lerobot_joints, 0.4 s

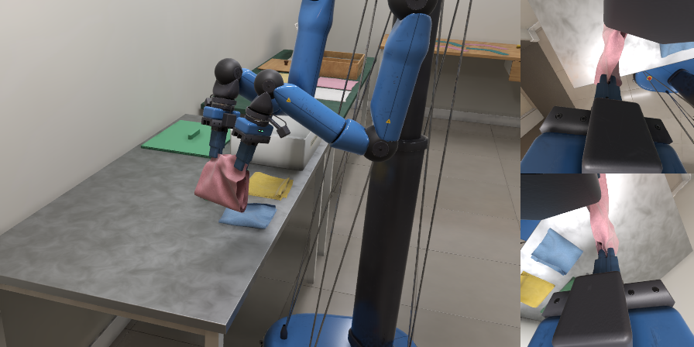R joints -20 4 117 6 -105 -84, 462 -56 1065, 22 19 -96, 93 25 26, 3. L joints -29 0 122 -6 -106 -46, 428 47 1066, 29 -5 -96, -91 -31 -26, 4. Torso joints 842. Base. Camera 965 1308 1612, -39 -84 -38, -91 41 4
{"right_j1.pos": -19.6, "right_j2.pos": 3.9, "right_j3.pos": 117.4, "right_j4.pos": 6.0, "right_j5.pos": -105.3, "right_j6.pos": -83.7, "right_grip.pos": 4, "left_j1.pos": -29.1, "left_j2.pos": -0.2, "left_j3.pos": 122.2, "left_j4.pos": -6.0, "left_j5.pos": -105.9, "left_j6.pos": -45.8, "left_grip.pos": 4, "t1.pos": 841.6, "forward.pos": 0.0, "left.pos": 0.0, "turn_left.pos": 0.0}

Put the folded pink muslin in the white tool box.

{"right_j1.pos": -22.5, "right_j2.pos": 1.4, "right_j3.pos": 122.8, "right_j4.pos": 0.1, "right_j5.pos": -104.3, "right_j6.pos": -70.0, "right_grip.pos": 0, "left_j1.pos": -26.2, "left_j2.pos": 0.7, "left_j3.pos": 123.6, "left_j4.pos": -3.5, "left_j5.pos": -104.2, "left_j6.pos": -60.3, "left_grip.pos": 1, "t1.pos": 841.6, "forward.pos": 0.1, "left.pos": 0.1, "turn_left.pos": 0.0}
